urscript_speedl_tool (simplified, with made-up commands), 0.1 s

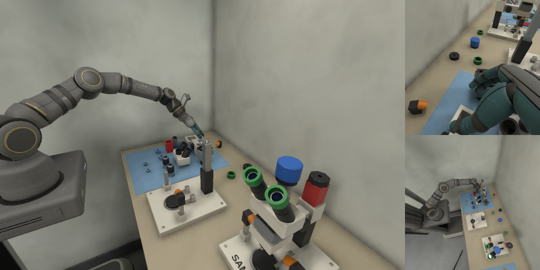R -21 381 826, 47 81 35, 40 16 -90, 58, tips 12 4 105, 18 74 106, 3 75 105. Base. Camera 1284, 0 44 90, 100 1 0

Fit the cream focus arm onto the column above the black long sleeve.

speedl(in_tool([-0.036, 0.016, 0.048, -0.06, 0.07, 0.14]), a=5)
rq_move(70)
set_thumb([0.000, 0.000, 0.000])
set_index([0.000, 0.000, 0.000])
set_middle([0.000, 0.000, 0.000])
set_base([0.000, 0.000, 0.00])
